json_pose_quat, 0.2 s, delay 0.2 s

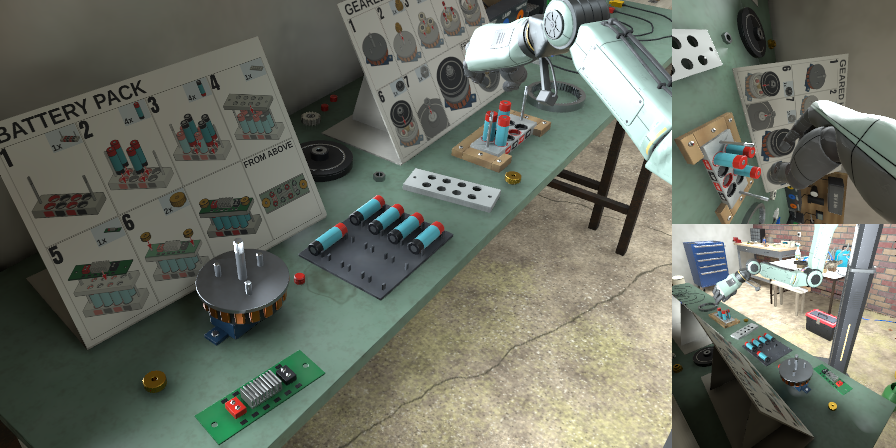R 593 276 135, 66 -19 -72, 30 95 3, 11, tips 20 35 149, 20 78 150, 8 52 89, -13 48 79. Base. Camera -537 393 642, 79 12 -60, 14 -99 -1
{"arm": {"position": [0.593, 0.276, 0.135], "rotation": [0.369, 0.146, 0.917, -0.044], "gripper": 0.011, "thumb": [0.020, 0.035, 0.149], "index": [0.020, 0.078, 0.150], "middle": [0.008, 0.052, 0.089], "ring": [-0.013, 0.048, 0.079]}, "base": [0.000, 0.000, 0.000]}

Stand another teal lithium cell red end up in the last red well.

{"arm": {"position": [0.521, 0.331, 0.129], "rotation": [0.229, 0.178, 0.957, -0.009], "thumb": [0.019, 0.035, 0.149]}}
